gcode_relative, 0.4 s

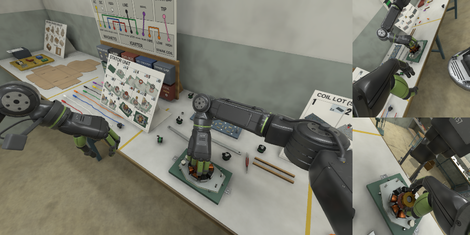R 434 -50 874, 0 2 -100, -100 3 0, 44, tips 16 15 125, 24 75 125, 6 75 125, -10 40 66, -22 39 59. L 360 251 1005, -1 1 -100, -36 93 1, 33, tips 15 -23 124, 24 -70 125, 6 -71 125, -10 -40 66, -22 -39 59. Base. Head 6 41. Camera 107 11 1381, 75 7 -66, 10 -100 0

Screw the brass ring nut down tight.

T1 G91 G1 X0.4 Y-0.2 Z-0.3 A0.1 B0.1 C-29.6 S37.2
T1 M100 (thumb) -0.6 -1.3 0.1
T1 M100 (index) 0.0 -7.1 0.0
T1 M100 (middle) 0.0 -7.1 0.0
T2 G91 G1 X-0.2 Y-0.6 Z0.2 A0.0 B0.0 C0.0 S32.6
